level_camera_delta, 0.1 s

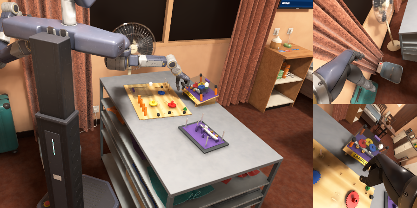R 247 807 1570, 1 100 0, 89 -1 45, 8, tips 15 30 125, 15 62 126, 6 44 74, -10 41 66, -21 40 59. L -734 600 1650, 0 100 0, -28 0 -96, 96, tips 15 12 123, 21 -106 124, 4 -106 125, -13 -107 122, -28 -104 102. Base. Camera 924, 5 52 86, 99 -10 0

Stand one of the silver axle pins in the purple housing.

R480499550500500500499t500500500i500500500m500499499r500500499l500500500 L500500500500500500500 B500500500
